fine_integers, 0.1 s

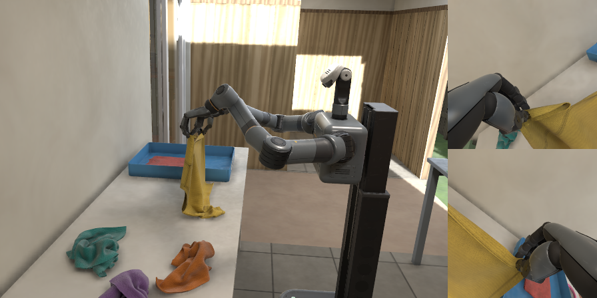R 654 -246 1094, 21 -1 -98, 98 -3 21, 0, tips 17 44 121, 24 58 124, 6 57 124, -13 53 121. L 661 91 1178, 20 -1 -98, -98 2 -20, 0, tips 17 -45 121, 24 -57 124, 6 -56 123, -13 -52 121. Base. Camera 428 1622 1605, 6 -95 -30, -100 -7 3
65382,-24643,109423,21375,20814,2129,0,1738,4430,12073,2450,5808,12435,560,5697,12376,-1308,5283,12109,66061,9071,117827,-20959,21390,-2161,0,1655,-4465,12057,2437,-5658,12392,560,-5562,12301,-1300,-5195,12120,0,0,0

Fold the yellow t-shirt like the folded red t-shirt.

67209,-24648,107803,21354,20791,2165,13,2137,6891,10762,2251,3913,11611,560,4816,11961,-1332,5339,12109,67789,9064,116208,-20949,21373,-2212,0,2155,-6909,10755,2237,-3856,11581,560,-4917,12023,-1318,-5188,12122,10,0,0
